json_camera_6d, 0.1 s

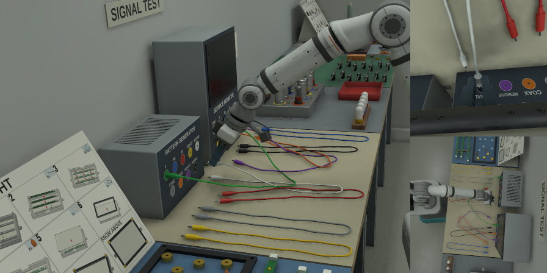R 27 65 1507, -42 78 46, -34 33 -88, 11. Camera 631, -7 -94 -33
{"arm": {"position": [0.027, 0.065, 1.507], "rotation": [0.839, 0.528, -0.129, -0.342, 0.328, -0.880], "gripper": 0.011}}

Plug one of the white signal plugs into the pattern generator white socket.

{"arm": {"position": [0.024, 0.029, 1.510], "rotation": [0.837, 0.530, -0.134, -0.348, 0.328, -0.878], "gripper": 0.000}}
